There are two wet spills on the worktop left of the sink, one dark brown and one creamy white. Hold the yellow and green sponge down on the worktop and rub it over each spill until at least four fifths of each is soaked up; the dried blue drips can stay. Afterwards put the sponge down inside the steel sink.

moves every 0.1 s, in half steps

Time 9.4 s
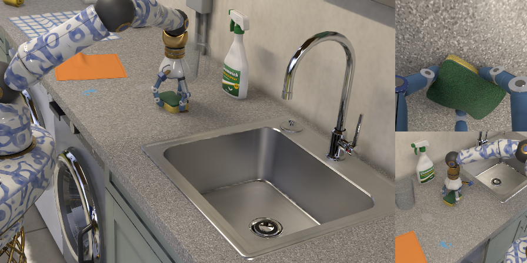C527 R492693676500600501438500578060t500460647i531519647m468519647e457605608

R504502441
R509502458
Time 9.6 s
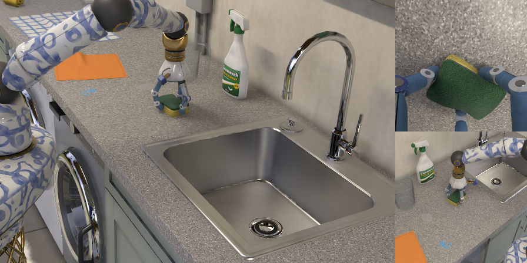C527 R493693671500600501438500578060t500460647i531519647m468519647e456603603

R517502486
R525502513
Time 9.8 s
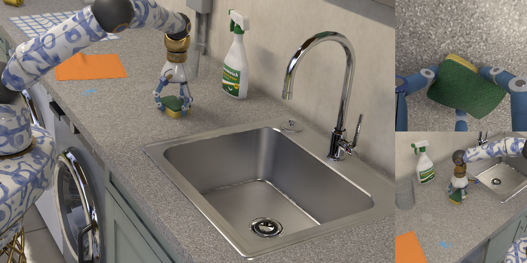C527 R495693670500600501438500578060t500460647i532519647m468519647e456603602

R535502536
R536502550
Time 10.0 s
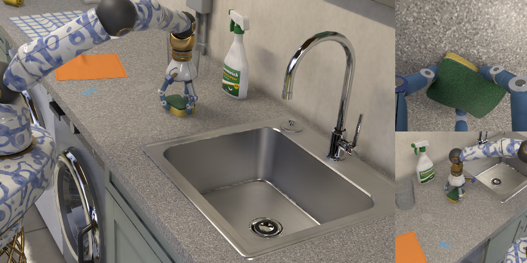C527 R499693674500600500438500578060t500459647i532518647m468518647e458606605

R534502546
R530502533
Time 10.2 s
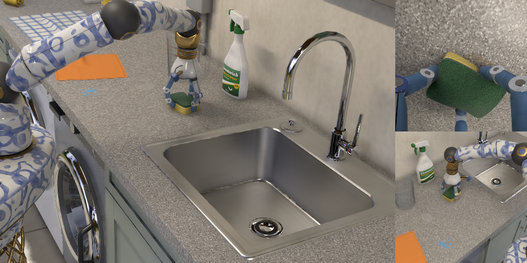C527 R502693678500600500438500578060t500459647i532518647m468518647e460610610

R523502503
R515502476
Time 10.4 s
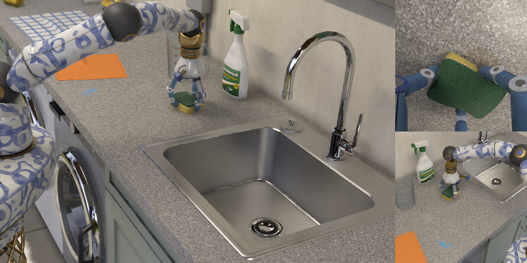C527 R504693678500600500438500578060t500460647i532518647m468519647e460612612

R507502451
R504502439e494476454
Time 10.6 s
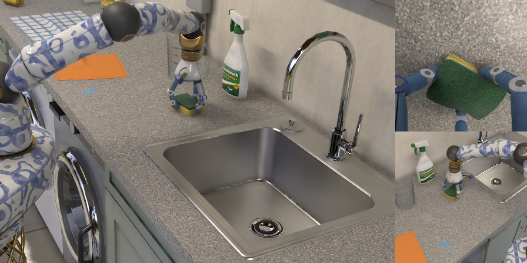C527 R504693673500600501438500578060t500460647i532519647m468519647e460611608

R504502441e493478461
R506502455
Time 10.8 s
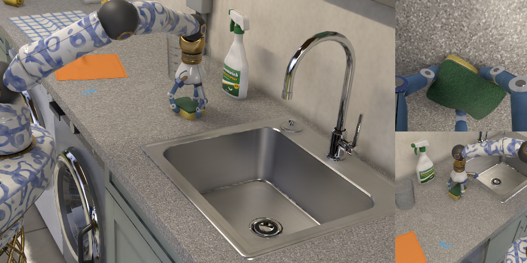C527 R505693667501600501438500578060t500460647i532519647m468519647e459608603

R505502475
hold
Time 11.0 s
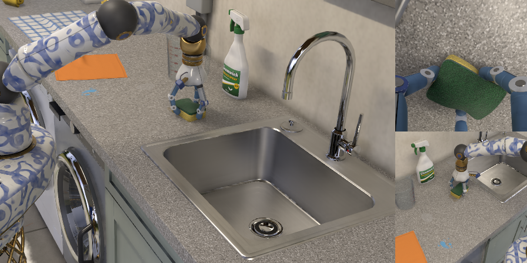C527 R505693665500600501438500578060t500460647i532519647m468519647e459607601

R501502498
hold
